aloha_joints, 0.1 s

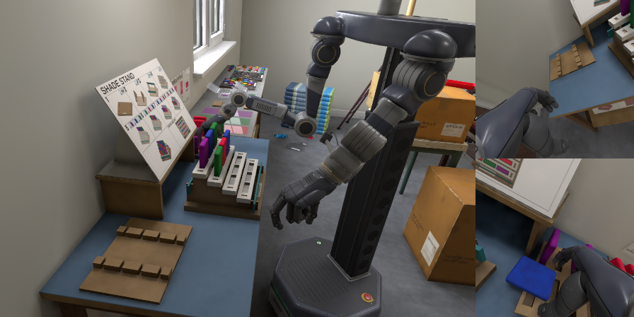R joints 29 10 -1 95 8 -66 7, 487 -372 56, 11 17 -98, 85 -53 0, 80, tips 15 -1 124, 23 94 125, 7 94 125, -10 40 66, -22 39 59. L joints -6 36 44 99 4 -101 -48, 503 329 182, 0 0 -100, -98 21 0, 58, tips 15 -10 124, 24 -84 126, 7 -83 126, -10 -40 66, -21 -39 60. Torso joints 623. Base. Camera 860 795 644, -35 -81 -47, -92 38 5
[-0.105, 0.621, 0.764, 1.736, 0.062, -1.761, -0.836, 0.60, 0.015, -0.010, 0.124, 0.024, -0.084, 0.126, 0.007, -0.083, 0.126, -0.010, -0.040, 0.066, -0.021, -0.039, 0.060, 0.507, 0.167, -0.016, 1.650, 0.137, -1.155, 0.128, 0.83, 0.015, -0.001, 0.124, 0.023, 0.094, 0.125, 0.007, 0.094, 0.125, -0.010, 0.040, 0.066, -0.022, 0.039, 0.059, 0.623, 0.000, 0.000, 0.000]

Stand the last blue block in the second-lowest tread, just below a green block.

[-0.105, 0.621, 0.764, 1.736, 0.062, -1.761, -0.836, 0.61, 0.015, -0.011, 0.124, 0.024, -0.084, 0.126, 0.007, -0.083, 0.125, -0.010, -0.040, 0.066, -0.021, -0.038, 0.060, 0.500, 0.155, -0.019, 1.620, 0.132, -1.112, 0.133, 0.83, 0.015, 0.000, 0.124, 0.023, 0.093, 0.125, 0.007, 0.094, 0.125, -0.010, 0.040, 0.066, -0.022, 0.039, 0.059, 0.623, 0.000, 0.000, 0.000]
